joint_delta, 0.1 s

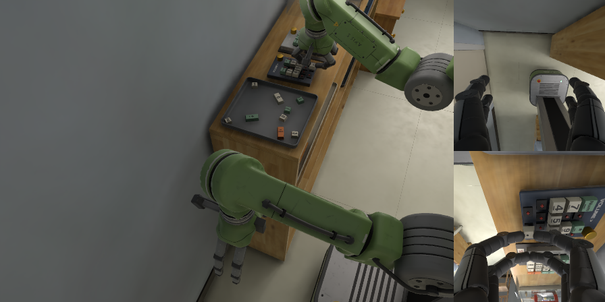R joints 11 -11 39 88 106 142 106, 449 -349 37, 3 -32 -95, 100 1 2, 12, tips 18 -14 132, 18 14 131, -18 7 130, -18 -6 130. L joints 7 -33 74 72 119 150 -159, 419 242 63, 0 0 -100, 0 -100 0, 126, tips 18 74 147, 18 -74 147, -18 -74 147, -18 74 147. Torso joints 755. Base. Camera 284 452 749, 31 -48 -82, -90 -43 -9

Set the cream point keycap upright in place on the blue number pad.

R501502490502509490510488t500503498i500494497m500498499r500502499 B500500500
